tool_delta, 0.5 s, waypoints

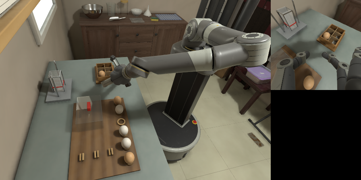R -103 552 676, -54 68 49, 66 -2 75, 39, tips 0 -32 176, 30 123 159, 0 30 178, -30 125 157. Base. Camera 676, 5 67 74, 100 -7 0

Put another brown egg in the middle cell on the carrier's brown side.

R435481441510500490501t500501500i500503497m500500500r500500500 B500500500
